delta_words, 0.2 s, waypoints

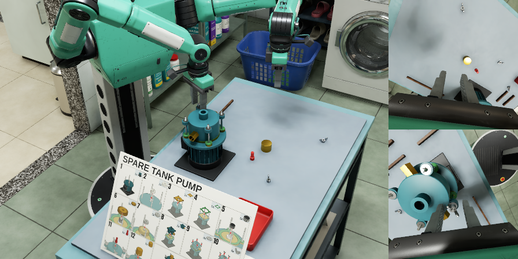R -21 908 1306, -1 100 1, -58 -1 82, 38. L 249 864 1362, 0 100 0, -16 0 -99, 30. Base. Camera 1123, -2 61 79, 100 4 0

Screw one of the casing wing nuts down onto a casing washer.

R right 0 ccw 21 L right 0 B500500500
